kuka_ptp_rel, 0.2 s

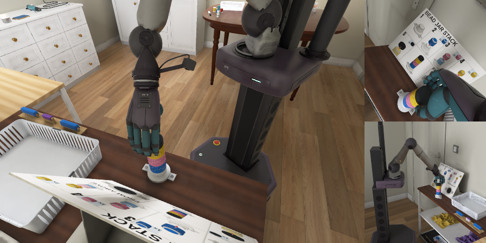R joints 44 42 43 113 16 15 -76, 507 34 153, 0 -1 -100, 67 74 -1, 58, tips 15 10 124, 21 84 125, 4 83 125, -12 85 122, -28 86 109. Torso joints 685. Base. Camera 671 338 525, -48 -57 -67, -76 65 -1

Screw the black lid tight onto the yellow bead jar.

PTP_REL {A1 -1.36, A2 6.06, A3 2.27, A4 -9.63, A5 -8.81, A6 18.31, A7 -11.16}
GRIP(58.5)
